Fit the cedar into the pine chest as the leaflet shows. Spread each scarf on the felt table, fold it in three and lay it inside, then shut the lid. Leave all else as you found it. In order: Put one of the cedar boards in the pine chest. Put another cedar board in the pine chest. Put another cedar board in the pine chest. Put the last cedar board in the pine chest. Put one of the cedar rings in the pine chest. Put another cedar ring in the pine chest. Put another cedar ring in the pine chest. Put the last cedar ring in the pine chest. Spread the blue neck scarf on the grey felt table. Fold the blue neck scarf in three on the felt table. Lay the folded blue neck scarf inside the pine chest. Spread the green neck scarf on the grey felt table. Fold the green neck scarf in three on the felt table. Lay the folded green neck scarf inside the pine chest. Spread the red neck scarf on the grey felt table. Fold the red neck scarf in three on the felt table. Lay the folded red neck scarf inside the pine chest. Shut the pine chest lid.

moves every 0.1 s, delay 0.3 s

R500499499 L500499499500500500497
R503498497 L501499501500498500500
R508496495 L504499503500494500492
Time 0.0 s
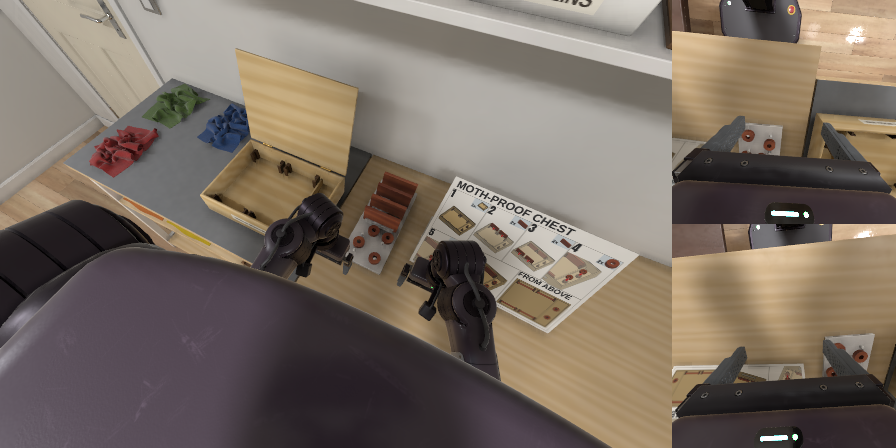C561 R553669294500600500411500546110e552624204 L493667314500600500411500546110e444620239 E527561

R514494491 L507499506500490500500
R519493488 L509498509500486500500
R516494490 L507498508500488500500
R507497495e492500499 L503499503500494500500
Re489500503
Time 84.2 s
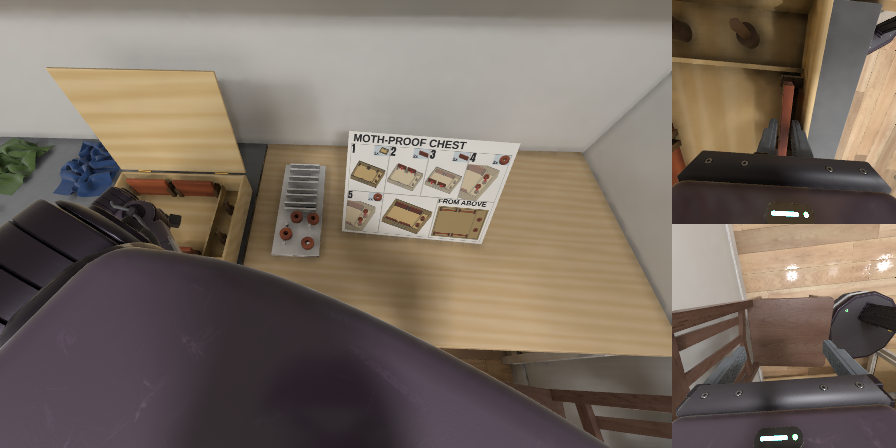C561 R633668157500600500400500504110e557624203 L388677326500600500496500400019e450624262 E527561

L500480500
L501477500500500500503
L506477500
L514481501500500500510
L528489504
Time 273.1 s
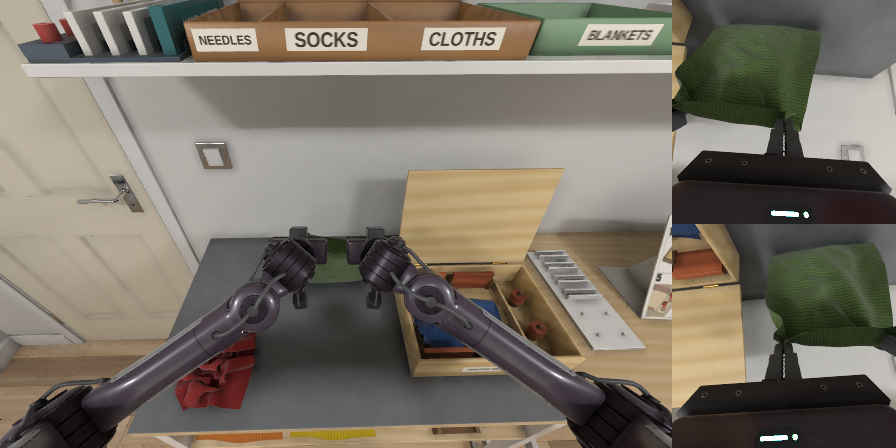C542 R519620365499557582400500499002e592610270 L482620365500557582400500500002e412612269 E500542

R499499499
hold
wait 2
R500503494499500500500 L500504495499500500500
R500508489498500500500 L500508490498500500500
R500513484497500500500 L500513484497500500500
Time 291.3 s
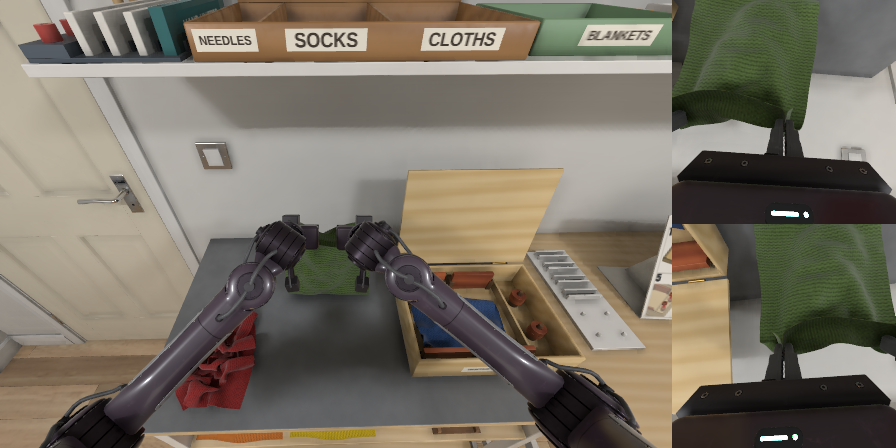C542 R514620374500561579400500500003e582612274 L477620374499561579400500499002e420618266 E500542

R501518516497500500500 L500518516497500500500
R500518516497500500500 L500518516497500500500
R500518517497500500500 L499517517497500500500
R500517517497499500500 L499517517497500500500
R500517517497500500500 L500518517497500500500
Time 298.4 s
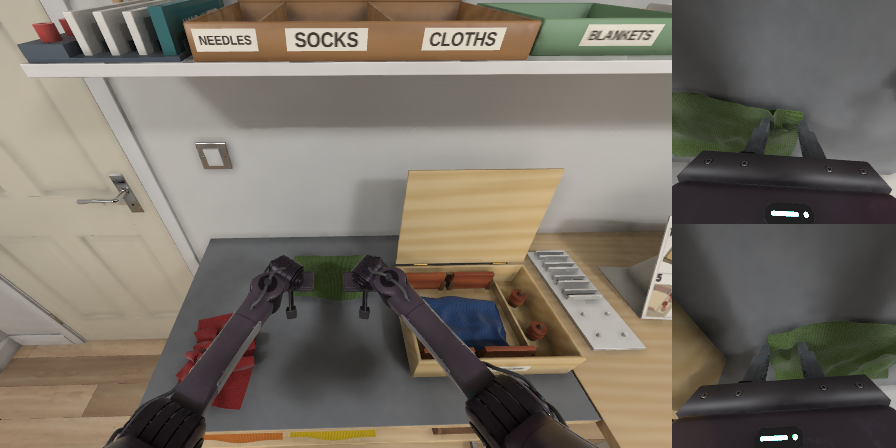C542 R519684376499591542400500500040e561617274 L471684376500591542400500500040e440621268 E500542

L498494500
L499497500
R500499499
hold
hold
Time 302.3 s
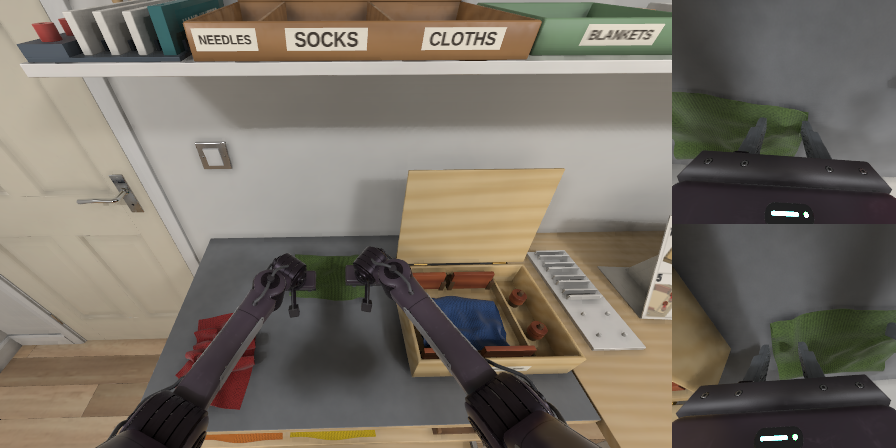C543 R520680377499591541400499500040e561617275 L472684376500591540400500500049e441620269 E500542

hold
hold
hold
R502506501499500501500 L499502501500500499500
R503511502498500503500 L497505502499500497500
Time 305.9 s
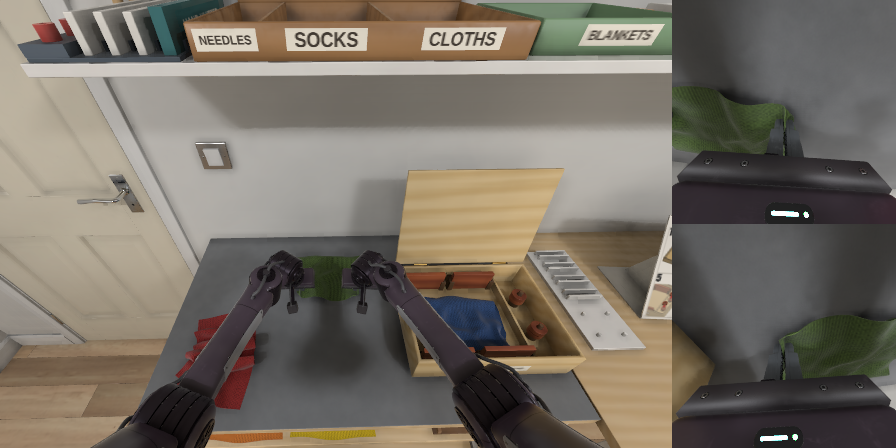C542 R517686378495592538400494500004e556615277 L473686378505593537400506499003e444619272 E500542

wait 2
R500497498 L500496499501500500500
R500492498501500500500 L500492498502500500500
R500486499503500500500 L500486498503500500500
R500482499504500500500 L500482499504500500500
R501481498504500500500 L500480499504500500500
R501481498504500500500 L500481499504500500500
R501481499504500500500 L500481499504499500500
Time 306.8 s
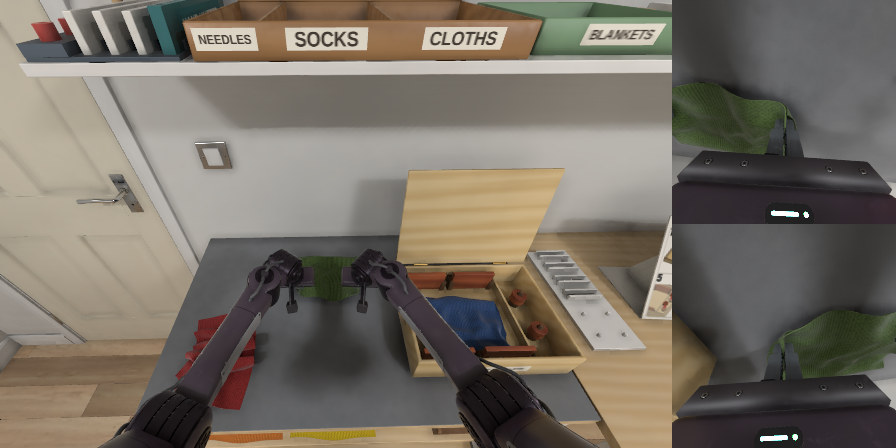C543 R517681378494591541400494500004e559617275 L473681378506591541400506500003e442620269 E500542

R501482499504500500500 L500482499504499500500
R500484499504500500500 L500484499503500500500
R500489499 L499489499502500500500
R500494499501500500500 L499494499
L500498499
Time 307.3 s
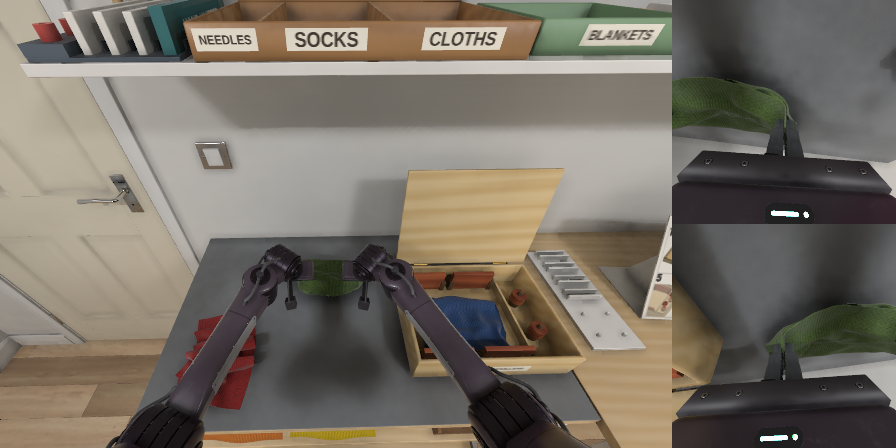C542 R517672378494588547400494499004e562619272 L473672378505588547400506499003e440622266 E500542

hold
hold
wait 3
R501494497501500500500 L500494497502500500500
R501489494503500500500 L500489495503500500500
R502483492504501500500 L501483492504500500500
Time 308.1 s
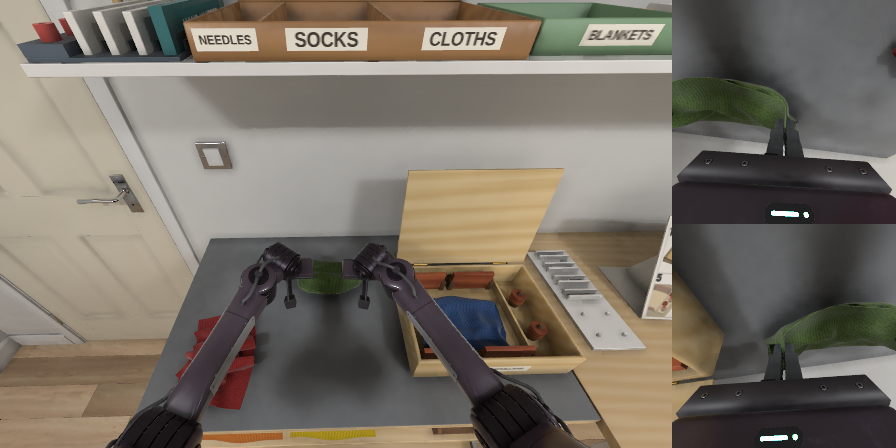C542 R517671378494587548400494499004e562619271 L473670378505588548400506499003e440622265 E500542

R502479490504501500500e511502495 L501479490504500500500
R502478489505500500500e512501494 L501477489505500500500
R502478490505500500500 L501477490505499500500
R502478490505500500500 L501478490505499500500
R502477491505500500500 L501478490505500500500
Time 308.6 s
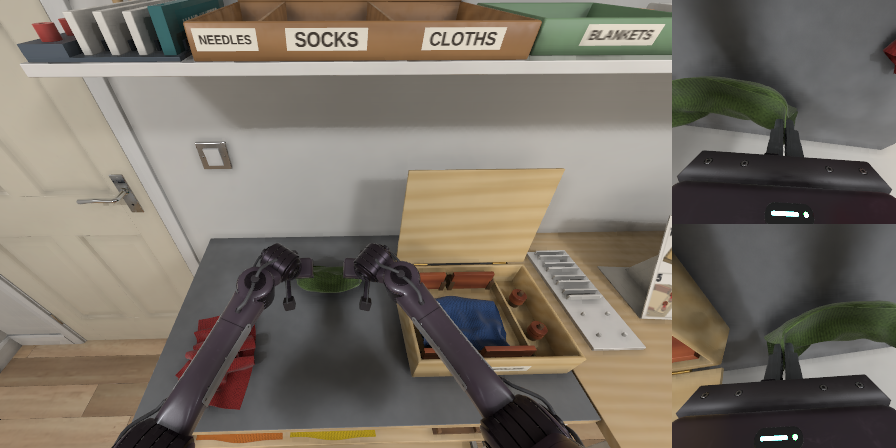C542 R517664375494585553400494500004e566621268 L473664375505585553400506500003e437624261 E500542

R502477490505500500500 L501477490505500500500
R502476491505501500500 L501477490505500501500
R502476491505501500500 L501476491505500501500
R502476491505500499500 L501475492505499500500
R502475492506500499500 L502475493506499500500
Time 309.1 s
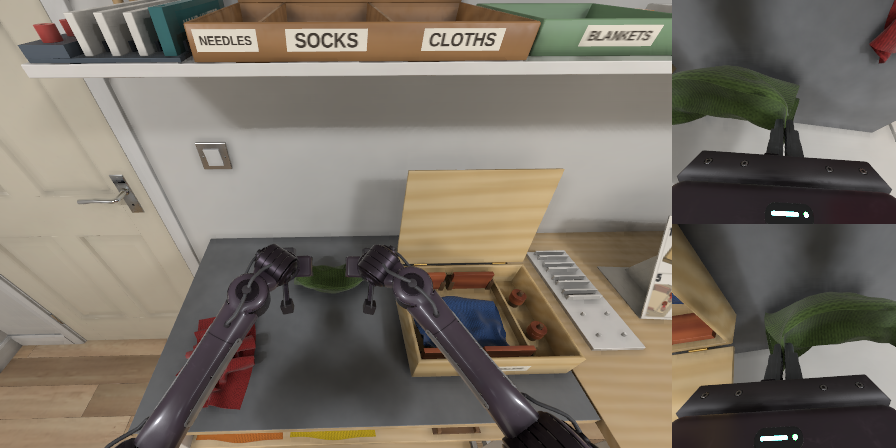C542 R519652370494579561400493499004e573622263 L474652370505579561400507500003e432626256 E500542

R503474493506501500500 L502475493506500500500
R503473494506500500500 L502474493506500500500
R503473494506500500500 L501473494506500500500
R503473494506500500500 L502473494506500501500
R503474495506501499500 L502473494506499501500
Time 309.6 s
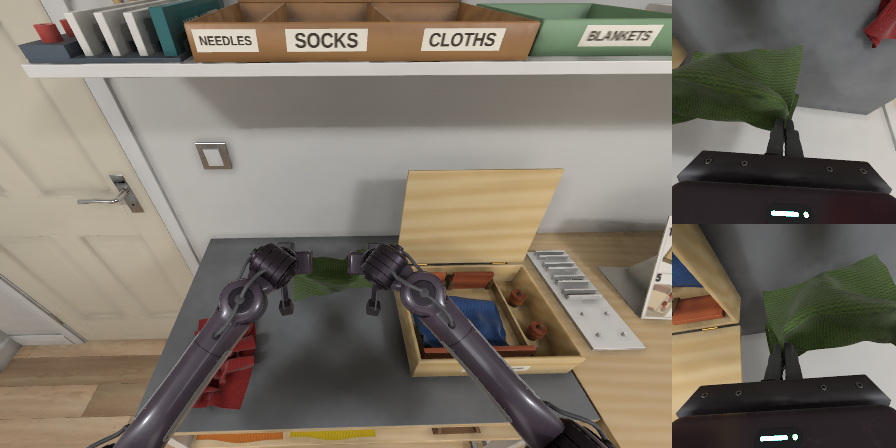C542 R520639366495573569400494500004e579621261 L474639366504573569400506500003e426625255 E500542

R503473495506501499500 L502473494506499500500
R502474494506500500500 L501474494506500500500
R502479495505500500500 L501478495505500500500
R502484496504500500500 L501484496504500500500
L501492498
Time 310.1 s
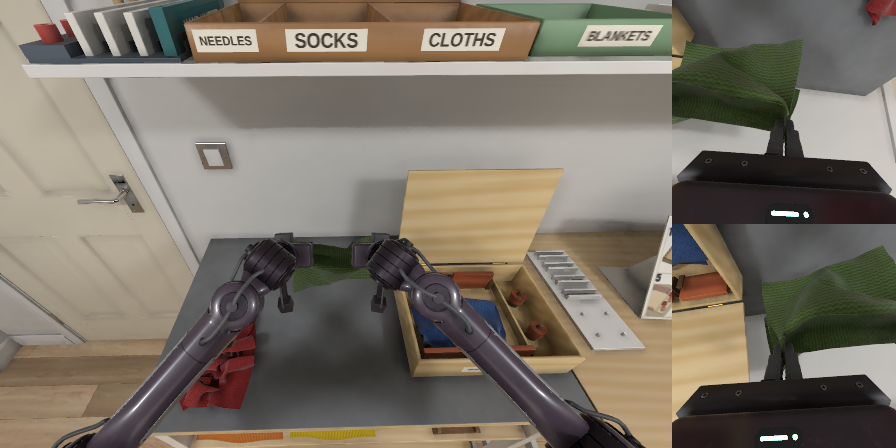C542 R521624363496565576400495500004e585618262 L475624363503564576400505499003e418621257 E500542

R500498499
hold
hold
R500499498
hold
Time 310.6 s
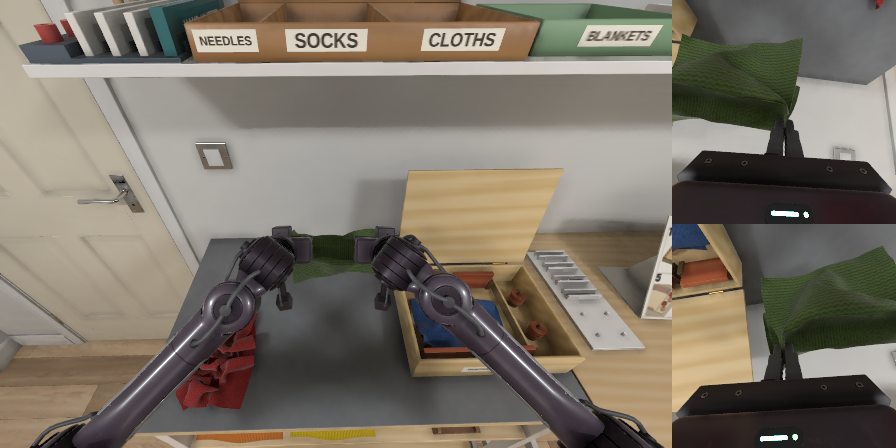C542 R522618362496560580400494499004e588617263 L476617362503560580400505500003e415619259 E500542

hold
hold
hold
hold
hold
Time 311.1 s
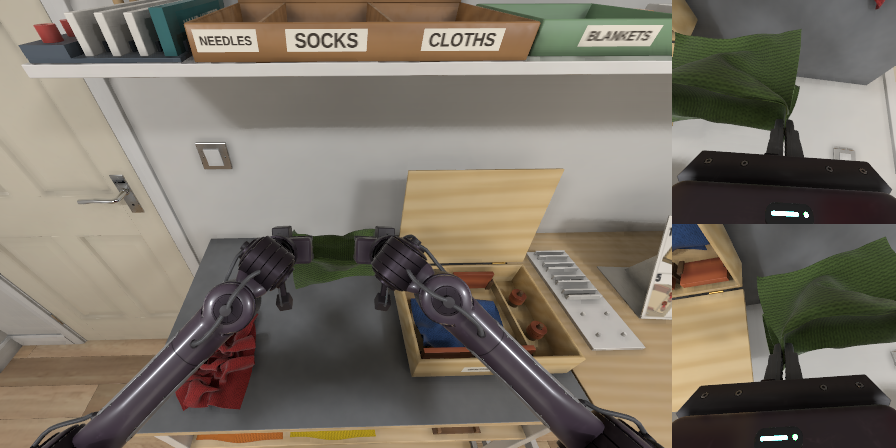C542 R522617362496560580400494499004e588617263 L476617362503560580400505500003e415619259 E500542

hold
hold
hold
hold
B500498500
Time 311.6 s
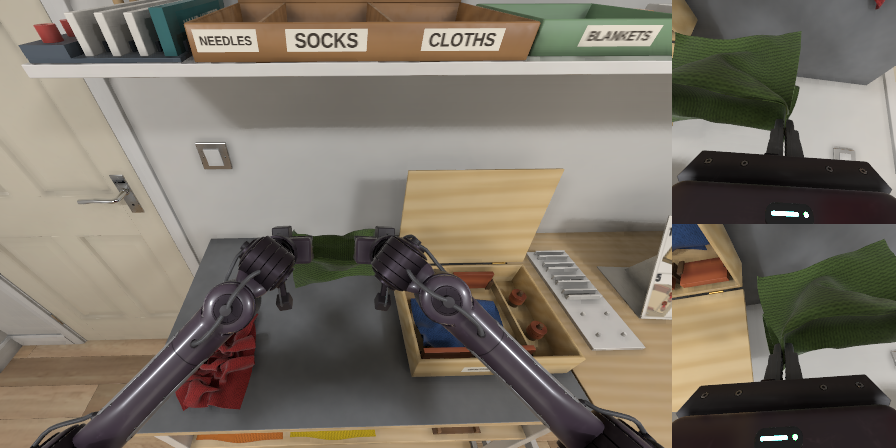C542 R522617362496560580400494499004e588617263 L476617362503560580400505500003e415619259 E500542

B500492500
B500483500
B500473501
B500463501
B500455500
B500449500
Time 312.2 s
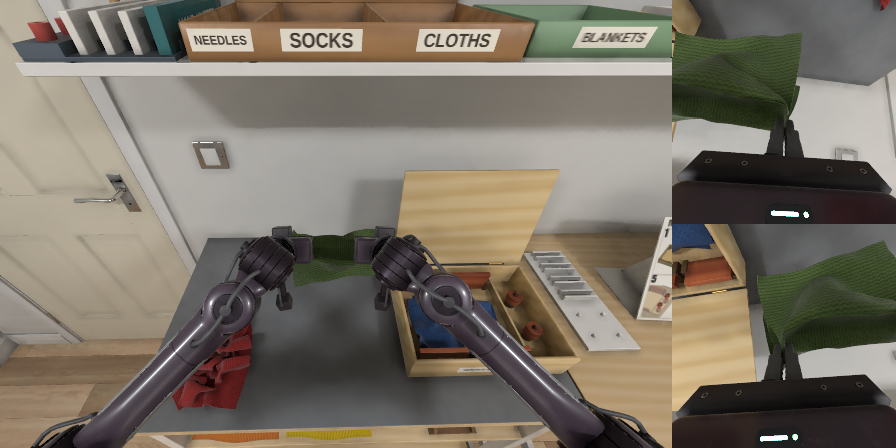C542 R523617362496560580400495499004e589617263 L476618362503560580400506500003e415619259 E500542

B500444501
B501441501
B501439501
B500438501
B500438501
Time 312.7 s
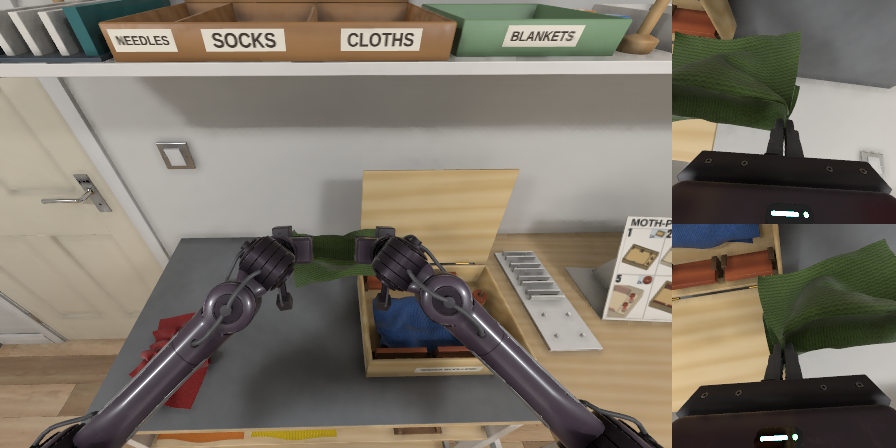C542 R522617362496560580400494499004e585617262 L476617362503560580400505500003e412619259 E500542

R500499498 B500441500
B500446500
B500452500
B500459501
B500467501
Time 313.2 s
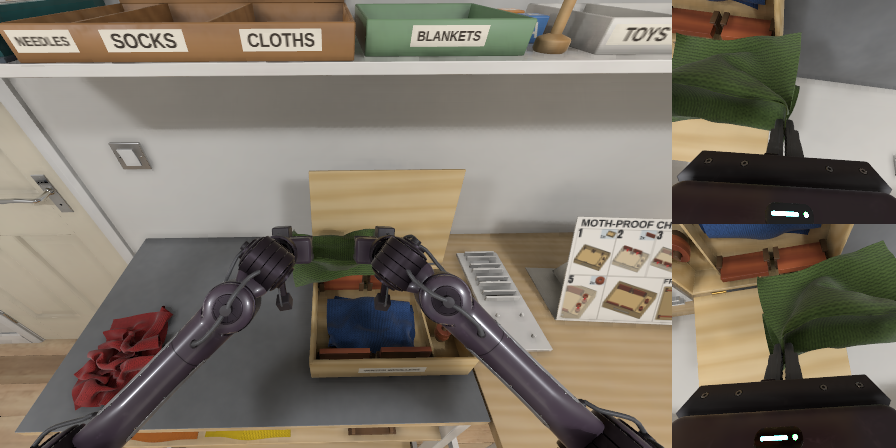C542 R522618362496560580400494499004e584617263 L475617362503560580400505500003e411619259 E500542

B501476500
B501485500
hold
hold
hold
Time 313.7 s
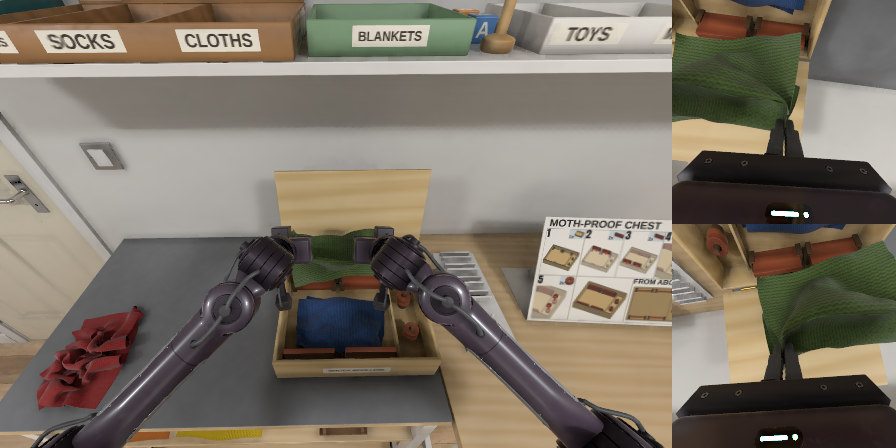C542 R521618362496560580400494499004e587616263 L475617362503560580400505500003e413619259 E500542

hold
hold
hold
hold
hold
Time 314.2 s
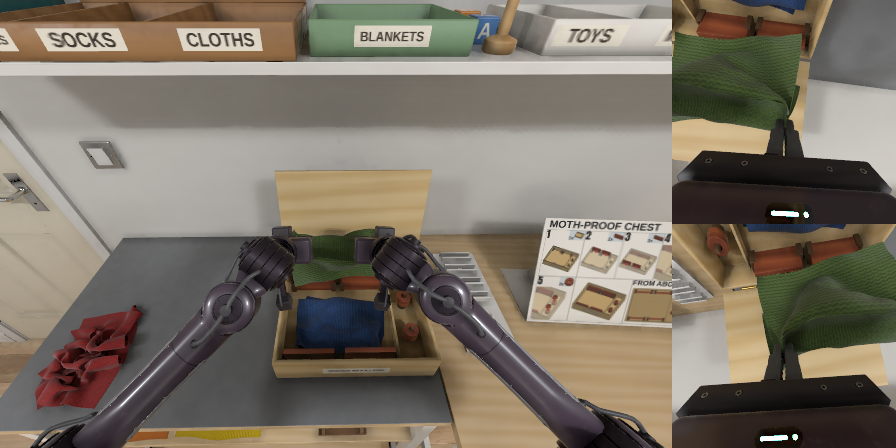C542 R522617362496560580400494499004e589617263 L476617362503560580400505500003e415619259 E500542

hold
hold
hold
hold
hold
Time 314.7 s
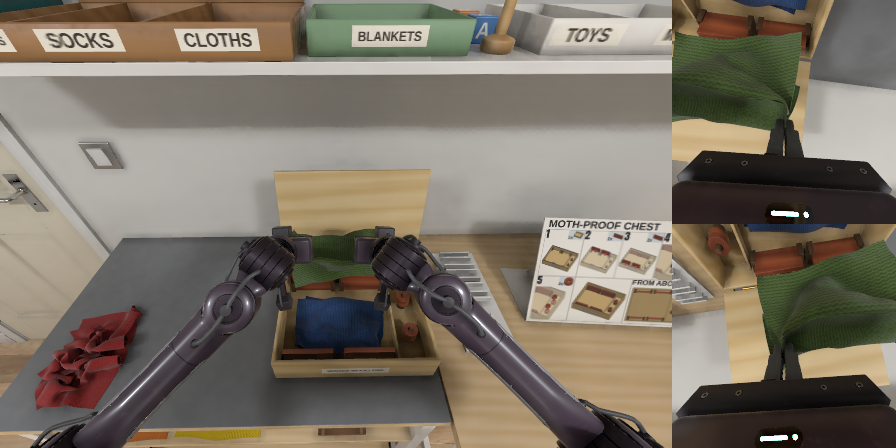C542 R522618362496560580400494499004e588617263 L476617362503560580400505500003e415619259 E500542

hold
hold
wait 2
R501505499498500500500 L500505499498500500500
R501512500496500499500 L501512500496500500500
R501518500495500499500 L501518500494501501500
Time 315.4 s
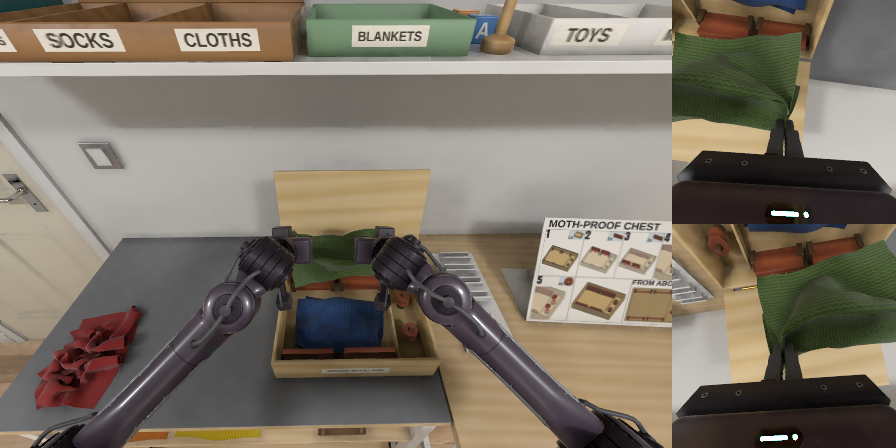C542 R522617362496560580400494499004e588617263 L476617362503560580400505500003e415619259 E500542

R502522501493500499500 L500522501493501501500
R501525501492500499500 L501525501492500501500
R501525501492500499500 L501525502492500501500
R502523503492500499500 L501523504492501501500
R503520506492501499500 L501521505492501501500
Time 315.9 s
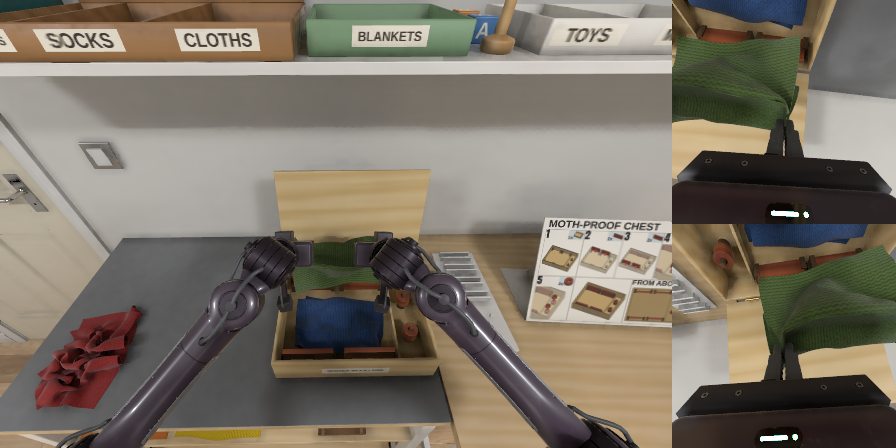C542 R522625363496567574400495499004e583620260 L476625363503567574400505500003e421623257 E500542

R502517508492500499500 L501518508493500501500
R502515510493500499500 L501515510493500501500
R502515510493500499500 L501514511492500501500
R502514510493500499500 L501514510492500501500
R502514506493500499500 L501514506494500501500
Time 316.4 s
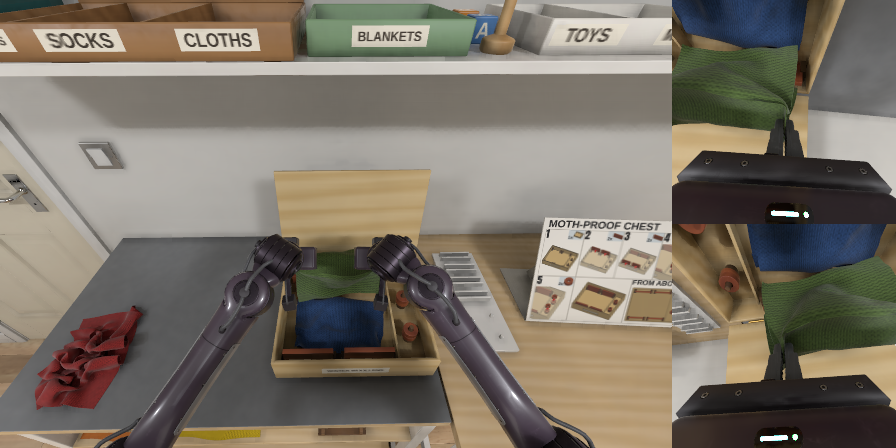C542 R523638366498577563400497500004e572624260 L477638366503577564400503501003e431625257 E500542

R502514501495500498500 L500514501495500501500
R501514496496500498500 L499515496496500501500
R501514493496500499500 L499514493496500501500
R501515489496500499500 L499514489496500501500
R501515487496500499500 L499514486496500501500
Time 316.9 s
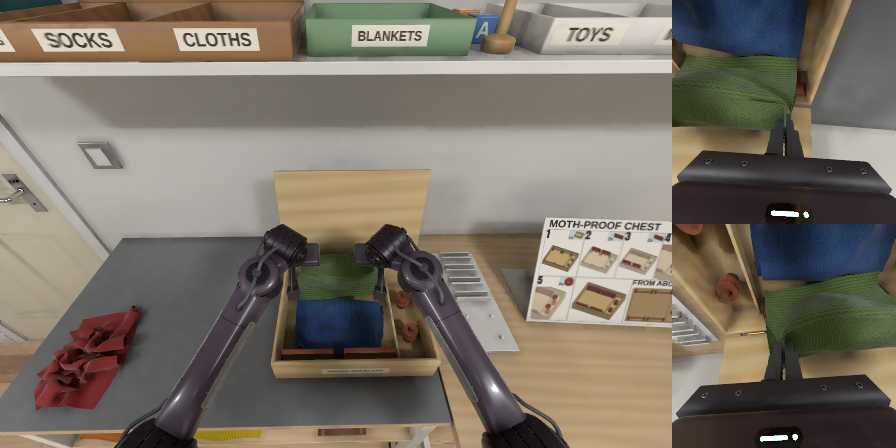C543 R524646370499585553400499500004e565623263 L477646370501585553400501500003e439624262 E500542

R501514485496500500500 L499515485496500501500
R500514484496500500500 L499514484497500500500
R500514483497500500500 L499514484497500500500
R500513483497500499500 L499513484496500501500
R501514484496500499500 L499514484496500501500
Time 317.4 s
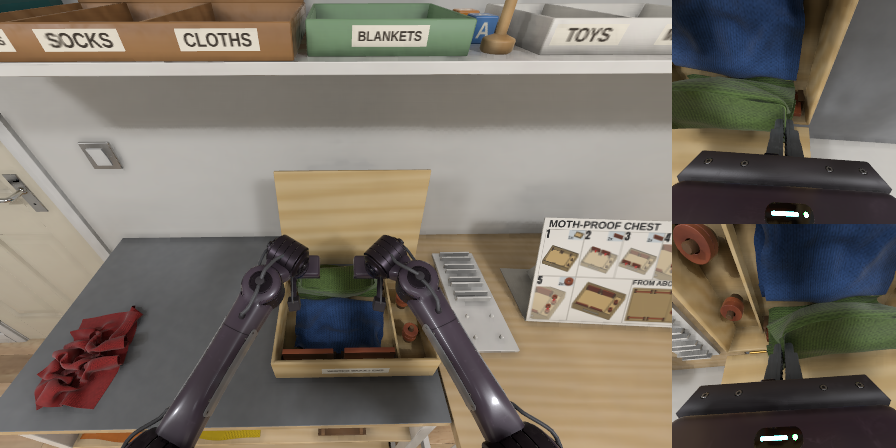C542 R524655365500589546400500500004e564625260 L477655365500589546400500501003e439625259 E500542

R501514484496500500500 L500514484496500500500
R500514484496500500500 L499514484496500500500
R500514484496500500500 L499514484497500500500
R500514484497500500500 L499514484497499501500
R500514484497500499500 L499514484497499501500
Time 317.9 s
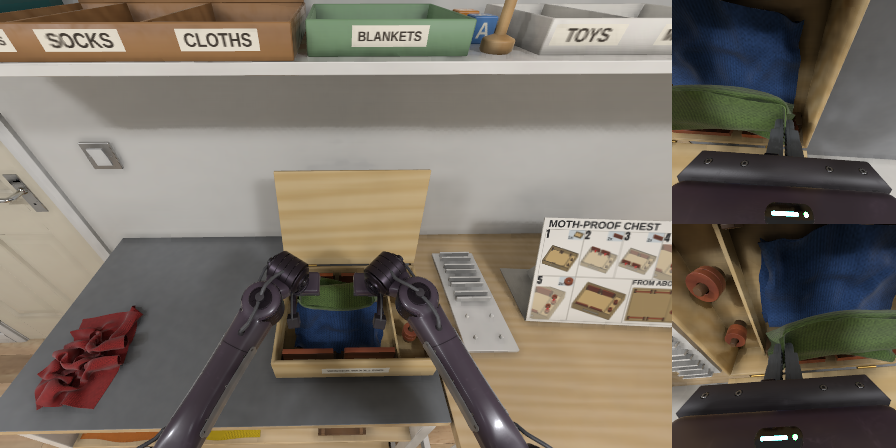C542 R524663356500592540400500500004e564627255 L477663357501592540400500501003e439627253 E500542

R500513484497500499500 L499514484496500500500
R501514484496500500500 L499514484496500500500
R501514484496500500500 L500514484497500500500
R501513484497500500500 L500513484497500501500
R500511486498500499500 L499512486497500501500
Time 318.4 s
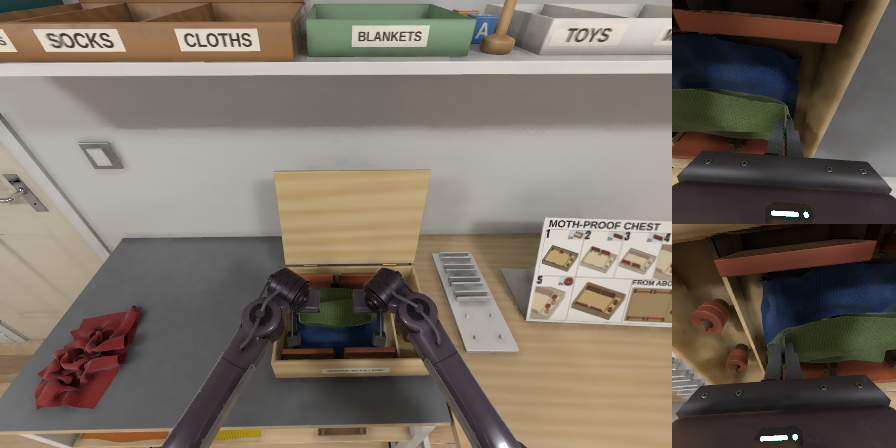C542 R524671348500594534400500500004e565628250 L477671348500594534400500500003e439629248 E500542

R500510488498500499500 L499510488498500500500
R501510490498500500500 L499509489498500500500
R501509490498500500500 L500509490
R500507491 L499507492499500500500
R500505493499500500500 L499505493499500500500
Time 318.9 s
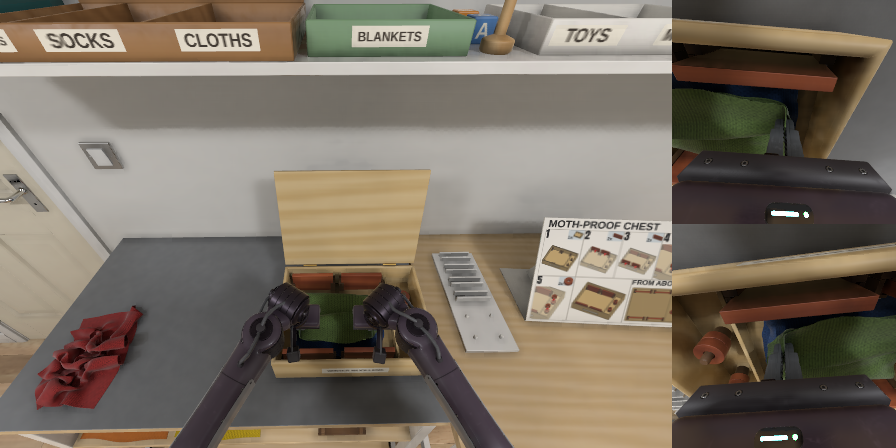C542 R524678341500596529400500500004e565629245 L477678341500596528400500500003e438630243 E500542

hold
R501500499
hold
hold
hold
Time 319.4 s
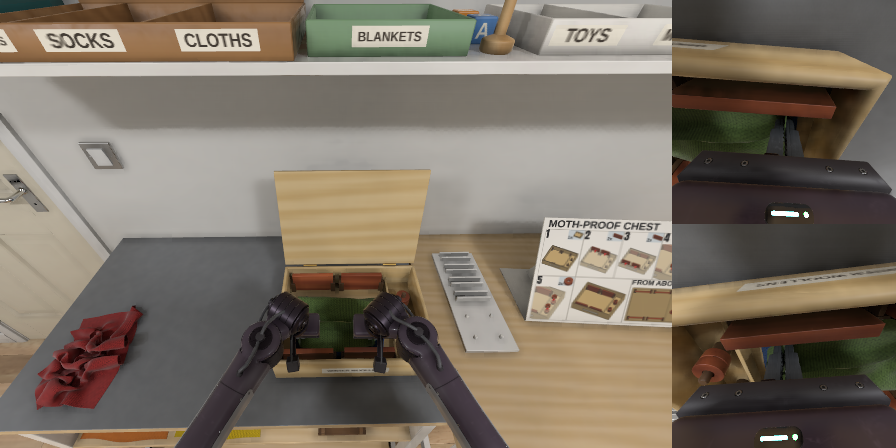C542 R524682337500596526400500500004e565630243 L477681337501596527400501500003e438630241 E500542

hold
R500500497 L499501497
R500501495 L499502495
R501502494 L500503494
R501503494 L500503494
R500503495
R500502497500500499510 L499502498499500501510
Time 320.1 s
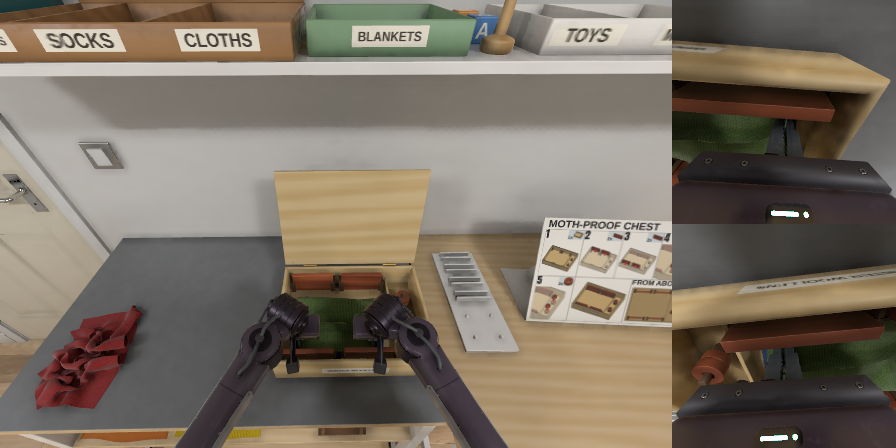C542 R524682336500596526400500500004e566630242 L477682336501596526400501500003e437630240 E500542

R501501499500500499505 L499502499499500501506
R503500499499500500509 L498501499500500500511
R504500499 L497500499
R504500499500500499512 L495500498500500500517
R504500499 L494500499
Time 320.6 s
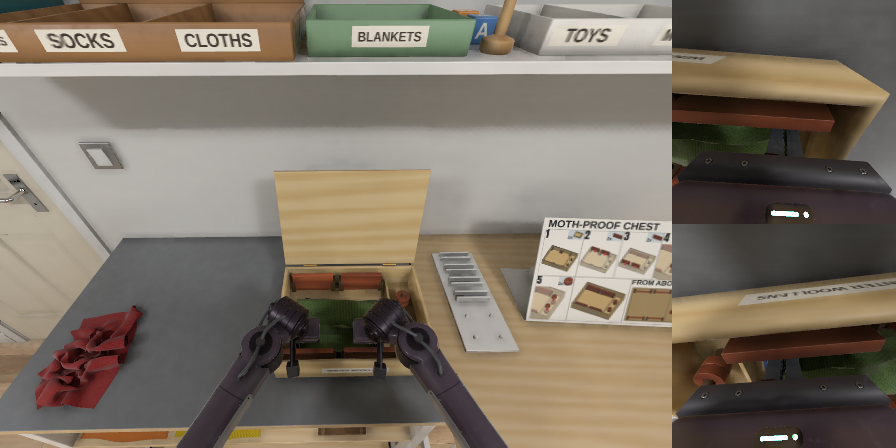C542 R524683335500596527400500500004e567630241 L477683335500597526400500500003e437630240 E500542

R506499499500500500518 L494500499500500501523
R505499499500500500500 L495500499
R503499500 L497499500
L499499500
hold
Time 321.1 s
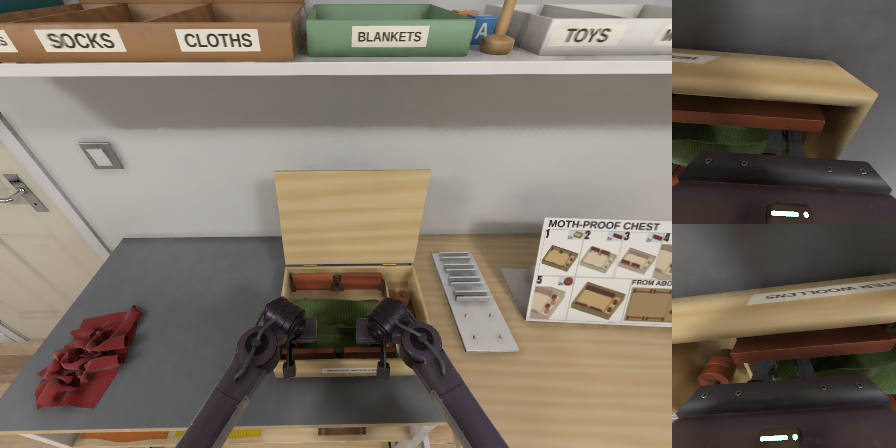C542 R527683335500597526400500500026e567630240 L474683335500597526400500500020e436630238 E500542

R500496499 L500496499
R500492499 L499491499
R500487499501500500500 L500486500501500500500
R500482500502500500500 L500482501502500500500
R500477502504500500500 L500477502504500500500
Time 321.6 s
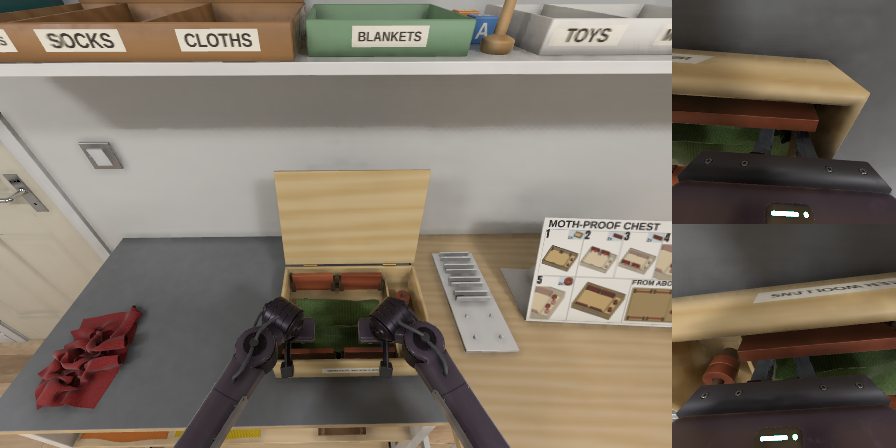C542 R527683335500597526400500500026e567630240 L474683335500597526400500500026e436630238 E500542

R500473503506500500503 L500474502506500500503
R501472503508500500500 L499472503508500500500
R502472504509500500506 L498472504509500500507
R503472505509500500500 L496472505509500500500
R505474505509500500510 L494474505509500500510
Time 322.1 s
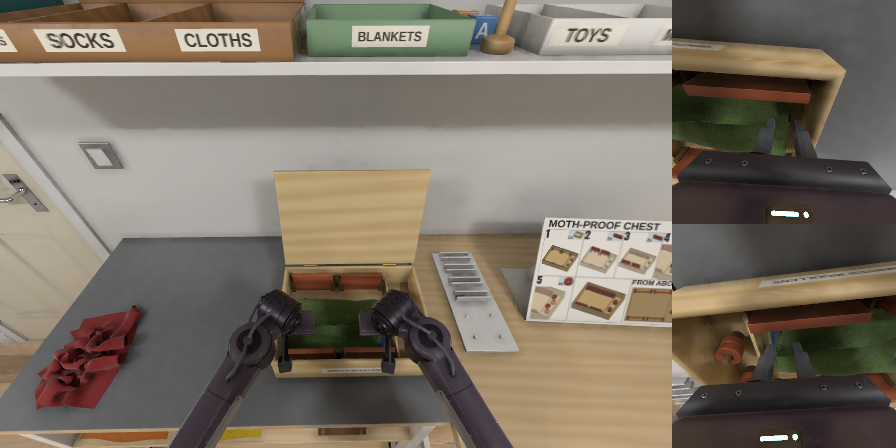C542 R527671336500594533400500500026e569630238 L474671336500594533400500500026e433630237 E500542

R508478505509500500500 L493478505508500500500
R508483503507500500500 L493484503507500500500
R505490501504500500500 L495490501
L498497499502500500500
hold
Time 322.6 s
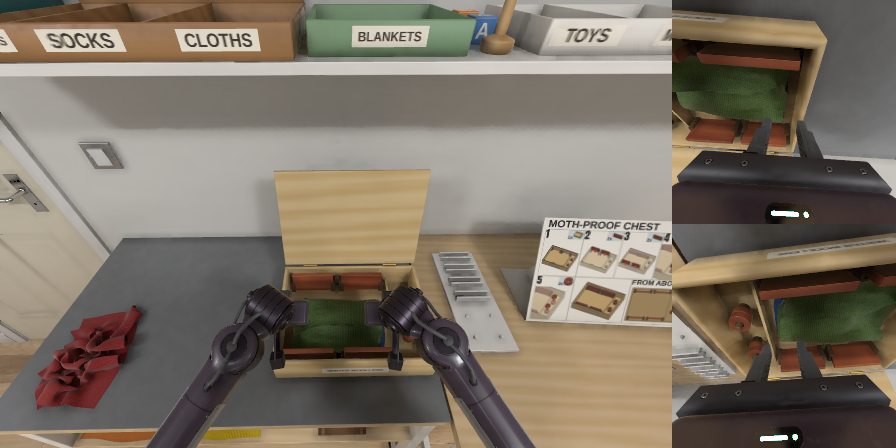C542 R530658339500588547400500500036e576628238 L471658339500588547400500500036e427629237 E500542

hold
hold
hold
R501500499 L500499499
hold
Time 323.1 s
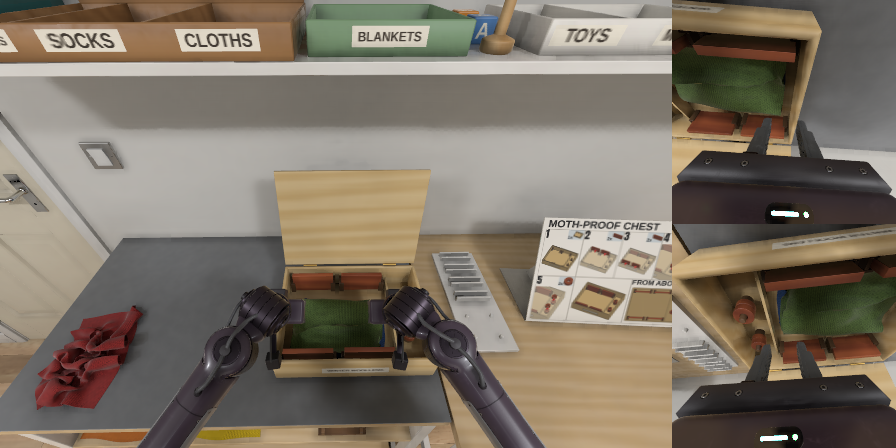C542 R531656340500587550400500500036e578627238 L470656340500586550400500500036e424628237 E500542

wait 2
B500502500
B500506500
B500512500
B500518500
B500525500
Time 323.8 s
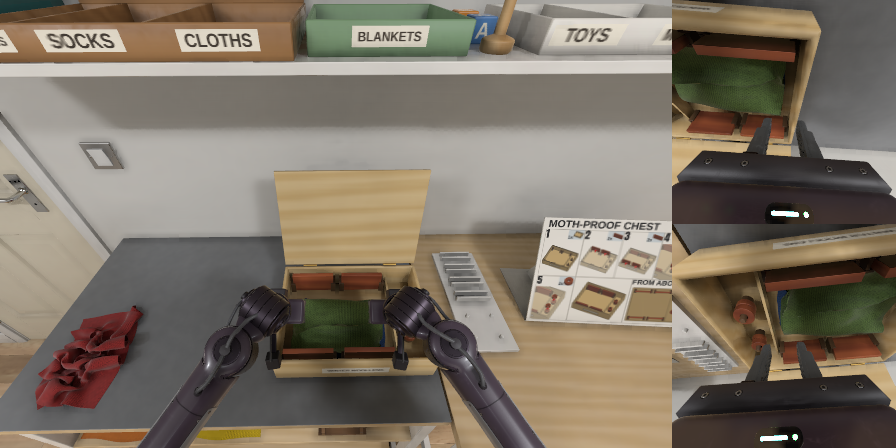C542 R531656340500587550400500500036e577627238 L470656340500586550400500500036e423628237 E500542

B500531500
B500537500
B500542500
B500547500
B500551500
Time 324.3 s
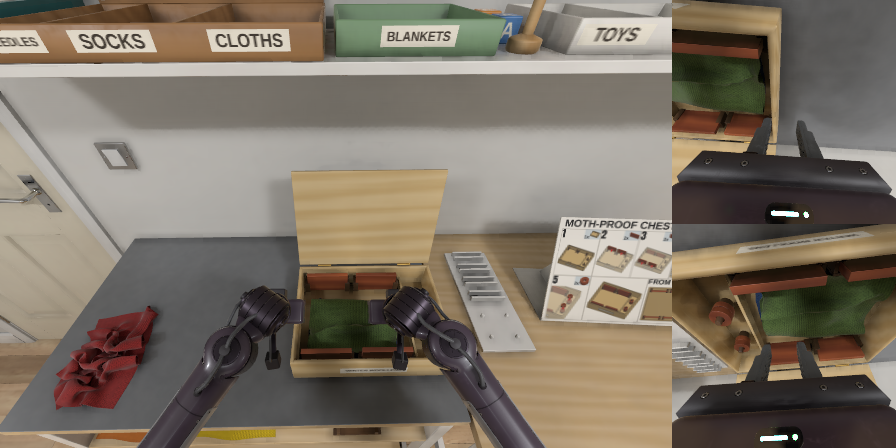C542 R531656340500587550400500500036e580627238 L470656340500586550400500500036e425628236 E500542

B500555500
B500559500
B500562500
B500564500
B500566500
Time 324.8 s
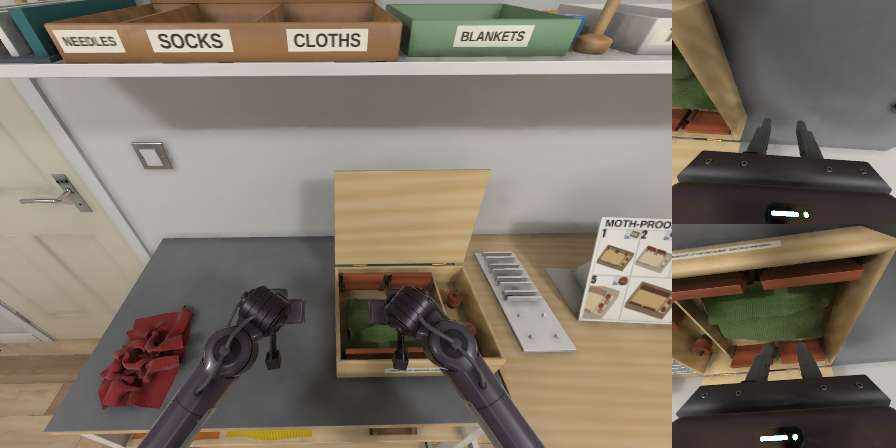C542 R531656340500587550400500500036e581627238 L470656340500586550400500500036e427628237 E500542

B500567500
B500568500
B500567501
B499567501
B499566500
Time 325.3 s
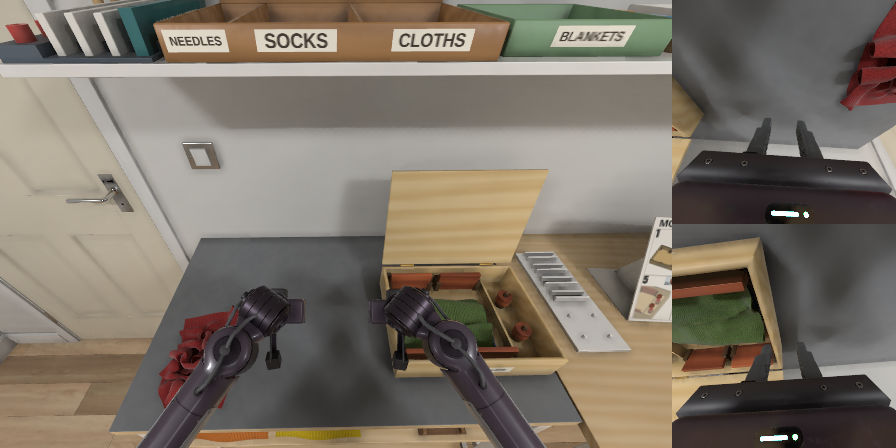C542 R531656340500587550400500500036e582627238 L470656340500586550400500500036e427628237 E500542

L500499499 B500565500
B500562500
B500558500
B500555500
B500551500
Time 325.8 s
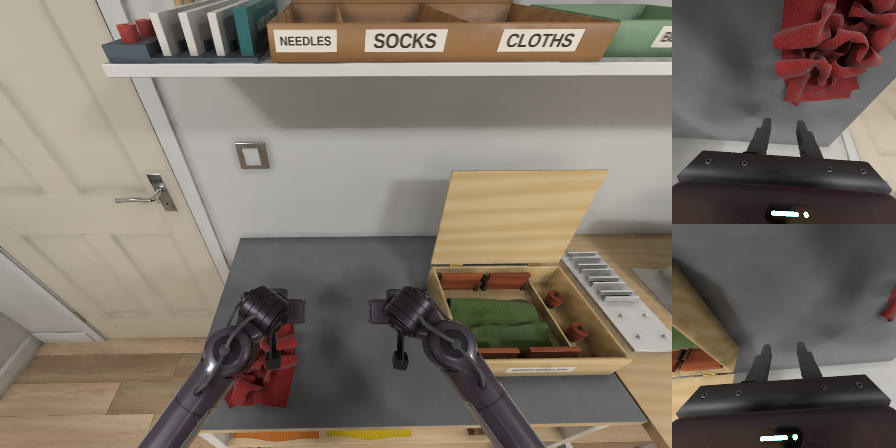C542 R531656340500587550400500500036e582627238 L470656340500586550400500500036e428628237 E500542

B500547500
B500542500
B500537500
B500531500
B500525500
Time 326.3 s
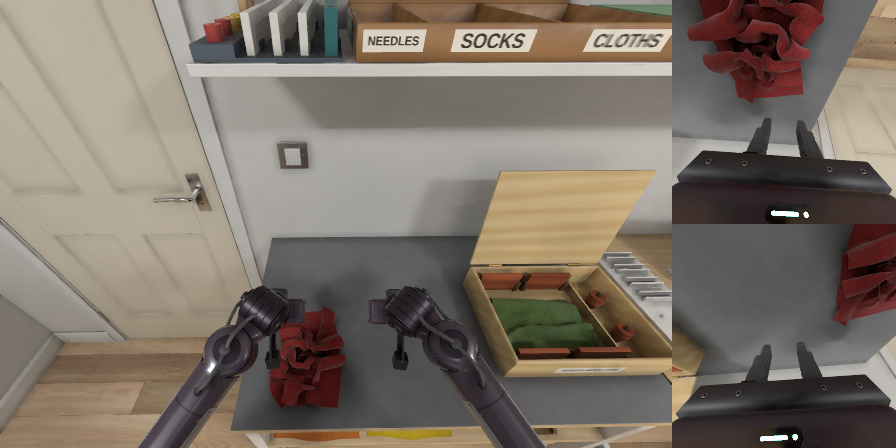C542 R532656340500587550400500500036e581627238 L470656340500586550400500500036e427628237 E500542

B500519500
B500513500
B500507500
hold
hold
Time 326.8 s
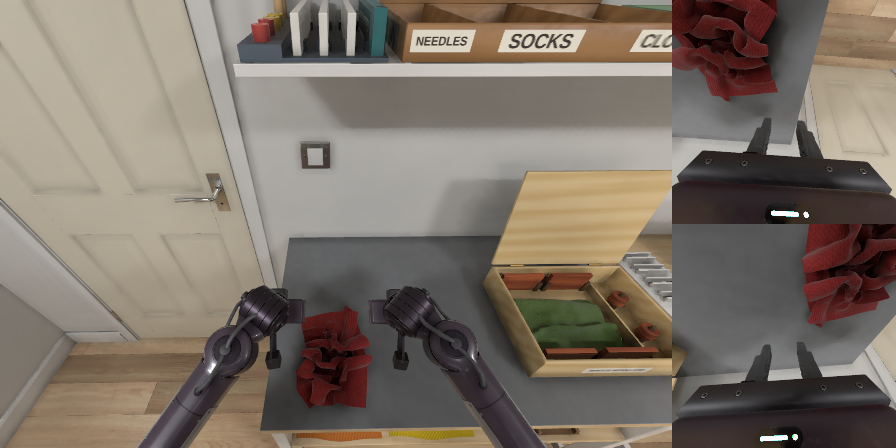C542 R532656340500587550400500500036e580627238 L470656340500586550400500500036e425628237 E500542

hold
hold
hold
R499499498 L499500498
R497500494 L501501493
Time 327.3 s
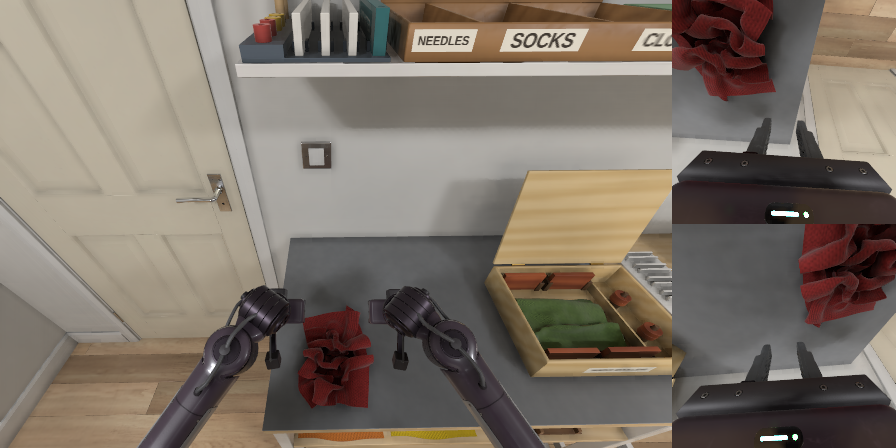C542 R531656340500587550400500500036e578627238 L470656340500586550400500500036e424628237 E500542

R494502488 L502501488
R491503481501500500500 L502502482501500500500
R488504476 L503504477
R486505474501501500500 L503505474501501500500
R485504474502501500500 L504505474501501500503
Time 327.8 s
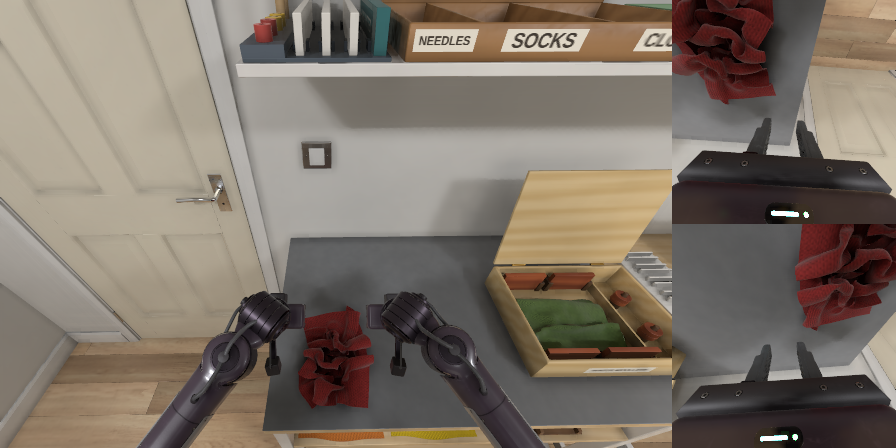C542 R529657336500587550400500500036e580627237 L470656336500586550400500500036e422627235 E500542

R486505475 L504506474501500500500
R487506475 L504507475501500500500
R487507475 L504508475
R488510476500500500500 L504509476
R489513476499500500500 L505512476499500500500
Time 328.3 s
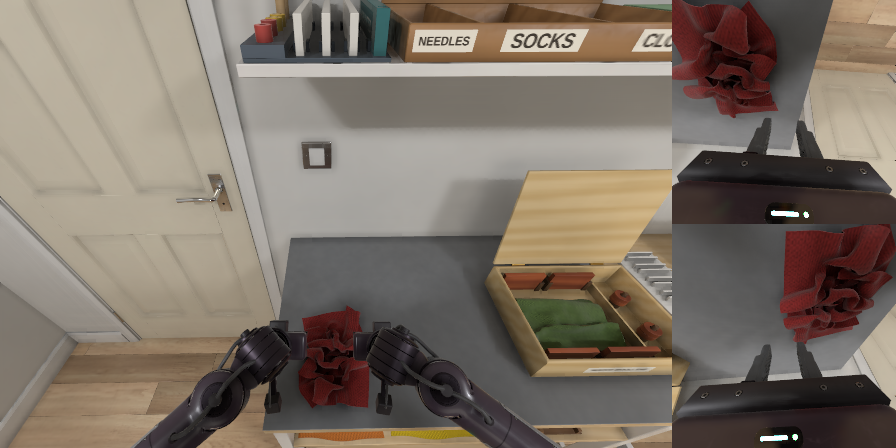C542 R521660322501585552400500501036e597618244 L472660322500585552400500501039e404619234 E500542

R489515477498500500500 L505513476498500500500
R489517477498500500500 L505514477498501500500
R490517478498500500500 L505514479498501500500
R492514482498500501500 L504512483498500500500
R494510487498499501500 L504509487498500500500
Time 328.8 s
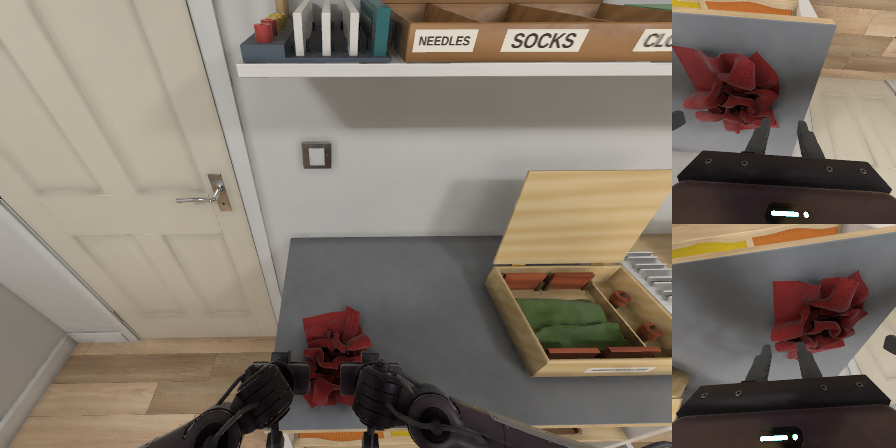C542 R516666310501586551400500502036e601613253 L474666310500586551400500501039e396613240 E500542

R497505492 L503505492
hold
hold
hold
R499508499499500500500
